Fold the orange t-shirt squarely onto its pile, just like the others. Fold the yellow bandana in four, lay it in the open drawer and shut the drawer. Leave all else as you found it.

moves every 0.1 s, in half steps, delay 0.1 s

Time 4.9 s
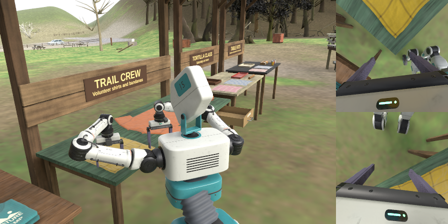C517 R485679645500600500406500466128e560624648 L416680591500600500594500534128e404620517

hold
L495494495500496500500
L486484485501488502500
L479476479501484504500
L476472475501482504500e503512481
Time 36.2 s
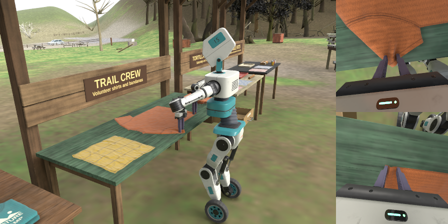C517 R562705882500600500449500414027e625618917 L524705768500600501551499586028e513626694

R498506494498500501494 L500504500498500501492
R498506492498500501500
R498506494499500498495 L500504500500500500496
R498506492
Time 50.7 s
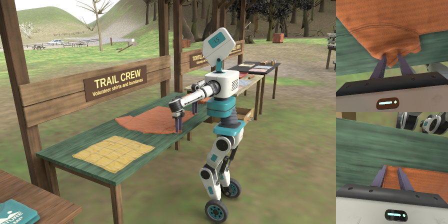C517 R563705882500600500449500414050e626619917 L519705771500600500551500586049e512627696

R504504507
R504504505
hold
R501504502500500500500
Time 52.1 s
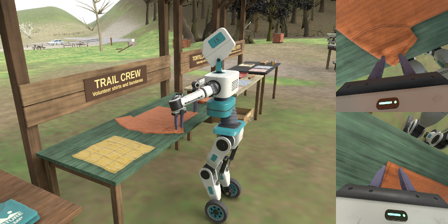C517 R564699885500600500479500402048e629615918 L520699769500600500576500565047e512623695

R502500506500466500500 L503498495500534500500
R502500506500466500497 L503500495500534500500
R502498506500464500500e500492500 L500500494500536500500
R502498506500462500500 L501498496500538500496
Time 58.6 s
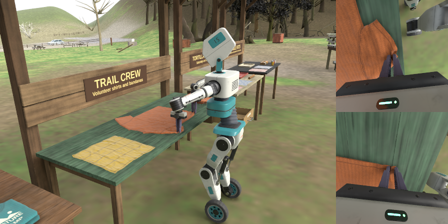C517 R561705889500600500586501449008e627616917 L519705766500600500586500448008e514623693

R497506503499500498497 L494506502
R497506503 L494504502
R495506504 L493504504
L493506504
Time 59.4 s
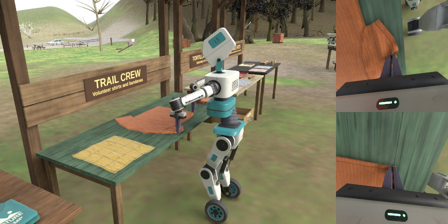C517 R560705889500600500586500449004e626616917 L518705767499600500586501448004e513624693

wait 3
R500500500 L496484501
R501492502 L494464502
R499486502 L495452504
R497482503499500498500 L491448505
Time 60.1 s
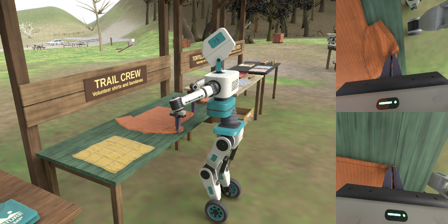C517 R560704890500600500586500449004e626616917 L517700767499600500586501448004e513621693

R495480504 L484446509
R493480504498500499500 L480446512
R491482507497500497500 L474444518
R490482507498500494500 L466444520501500502500
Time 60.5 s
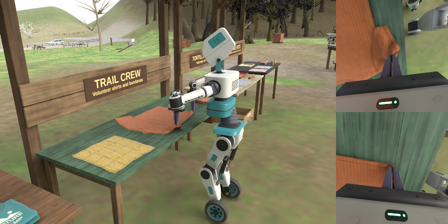C517 R558700890502600499586498449004e625614917 L513688769499600500586501448004e511618695

R486482510498500494500 L461446523
R486482510496500495500 L456448527
R484482511496500493500 L448452531501500502500
R481484514496500493500 L441458535e481484535
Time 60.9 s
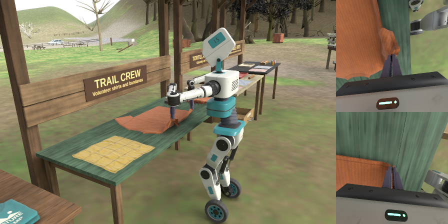C517 R555695892506600496586493449004e621613917 L504676775498600501586502448004e507615701

R479488514495500491500 L436464537501500504500e480484541
R480490516495500491500 L432470540e479486545
R478492517495500491500 L429478543503498503500
R476494517493500491500 L427484543
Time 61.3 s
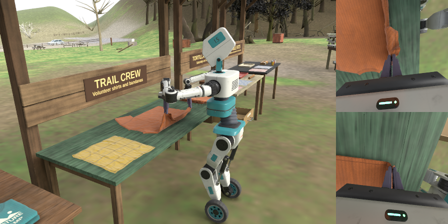C517 R551693896513599493585485450004e613613915 L489668784497600501586503448004e503612710

R476496517493502491500 L425492544501500504500
R480500516495502491500 L425500544502500506500
R480502516495500491500 L427510543
R478504517495500491500 L430518540503500503500
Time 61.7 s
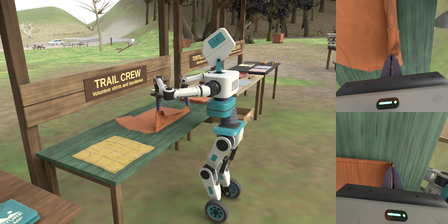C517 R546692900520597488583476450004e605614912 L473667793495600502586505449004e500612723

R480508516495500491500 L434528537504500505500
R481510514495500491500 L437534534e495504549
R483512513498500492500 L445538532
R485512513498500494500 L450542531501500504500
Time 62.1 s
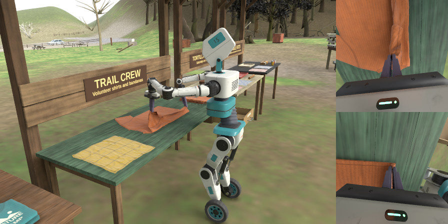C517 R541694903527595484581469451004e596616906 L459673802494600504586507449004e499613735

R488514510498500494500 L457548525501500504500
R490514507497500497500 L464550520501500504500
R491514507499498496500 L469550517
R493514506499500496500 L477548513
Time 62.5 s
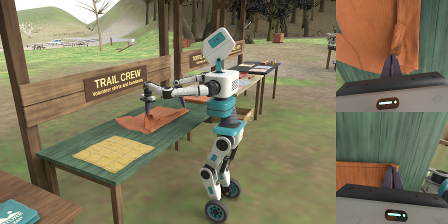C517 R539697905530594482580465452004e589618902 L450683807493600504586509449004e500617744

R495514504499500498500 L482546509
R497514503 L488546508501500504500
R499512502499500498500 L493542506
R498510501 L496536501
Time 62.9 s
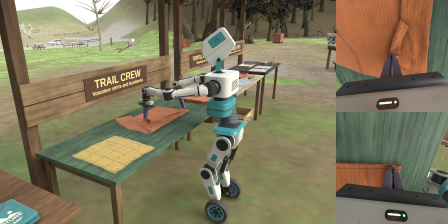C517 R538700906532593481580463453004e587621899 L447693809491600505585510449004e501622748

R498506501 L498522501
hold
R502500499
hold
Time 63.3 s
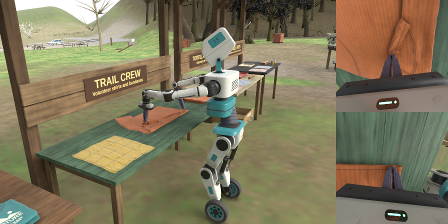C517 R537701906532593481580463453004e586621898 L446697809491599505585510449004e501623749

R500500500
hold
R496500501501500502500 L500504500
R494502502501500504500 L498508501
R493502504504500505500 L498510501
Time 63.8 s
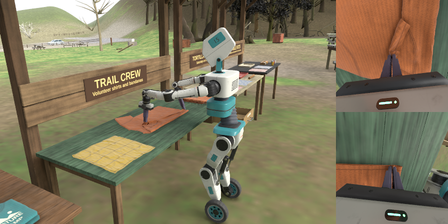C517 R537701906531593482580464452004e586621899 L446698809491599505585510449004e501623749

R493502504504500505500 L499510502
R491500505502500508500 L499510502502500499500
R491502505502500508500 L496510501
R493502504504500507500 L496508501
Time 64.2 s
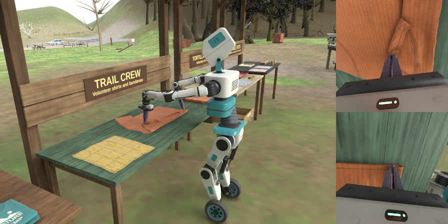C517 R535701907526595484582469452004e589620901 L446700809491599505585510449004e502625750

R492502502504500507500 L497508503
R493502504504500507500 L494506502
R495502504504500507510e511490511 L495504504500500500503
R494502502504500507503 L495502504
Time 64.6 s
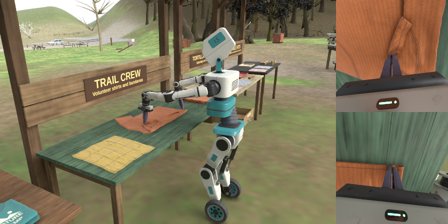C517 R533702908521597487583475451004e591619903 L445701810491599505585510449004e502625752

R495502504504500505508 L495500504501500502508
R495502504504500505500 L495500504
R495500504504500505515 L493502504501498502515
R495500504 L493500504502500501500
